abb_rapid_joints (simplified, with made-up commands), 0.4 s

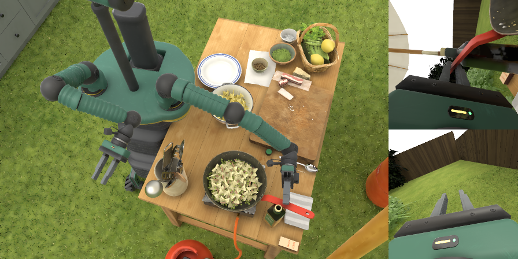R joints -3 45 68 114 61 -100 133, 532 62 374, 95 -25 -21, -27 -96 -11, 35. L joints 78 89 -4 39 110 88 -50, 426 774 218, 98 3 18, 18 18 -97, 16. Torso joints 629. Base. Camera 848 629 1572, -44 -19 -88, -24 97 -9
T_ROB_R: MoveAbsJ [-3.2,44.9,67.7,114.5,61.1,-100.4,133.4], v10, fine, tool0;
T_ROB_R: g_MoveTo 35.1;
T_ROB_L: MoveAbsJ [77.7,89.1,-4.3,39.3,110.5,88.5,-49.6], v10, fine, tool0;
T_ROB_L: g_MoveTo 16.0;
Set_torso [628.6];
Set_base [0.0,0.0,0.0];

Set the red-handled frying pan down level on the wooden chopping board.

T_ROB_R: MoveAbsJ [-3.0,44.8,67.7,114.6,61.1,-100.4,133.5], v10, fine, tool0;
T_ROB_L: MoveAbsJ [77.9,88.2,-4.2,41.2,110.6,88.7,-50.8], v20, fine, tool0;
T_ROB_L: g_MoveTo 10.8;
